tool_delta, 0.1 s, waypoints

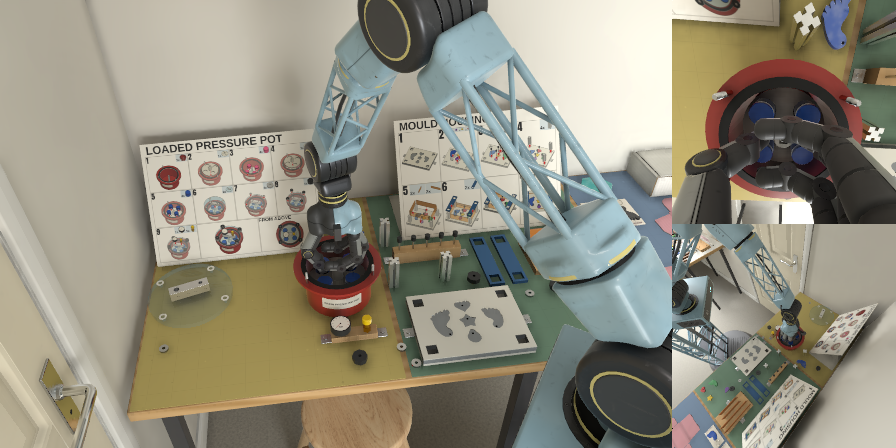R -34 876 927, 1 100 0, 99 -1 12, 37, tips 0 -31 176, 30 -20 143, 0 29 178, -30 -20 143. Camera 974, -3 64 77, 100 4 0

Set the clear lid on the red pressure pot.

R500500470500500499500t500499500i500500499m500500500r500500500
